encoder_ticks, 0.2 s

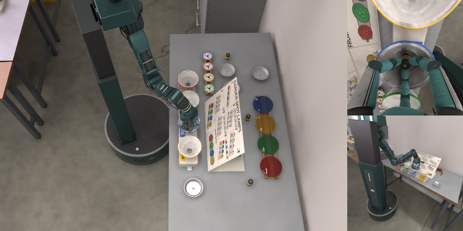R joints 78 26 106 21 -95 155, 213 -445 112, 1 -2 -100, -71 71 -2, 22, tips 0 -18 152, 16 9 152, -18 10 152. Torso joints 652. Base. Camera -110 -1200 1741, 14 45 -88, 94 -35 -3
2941,2340,3253,2291,969,3816,22,0,-18,152,16,9,152,-18,10,152,652,0,0,2048

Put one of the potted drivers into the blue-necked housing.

2941,2331,3244,2290,986,3809,6,0,-14,151,12,6,150,-14,7,150,652,0,0,2048
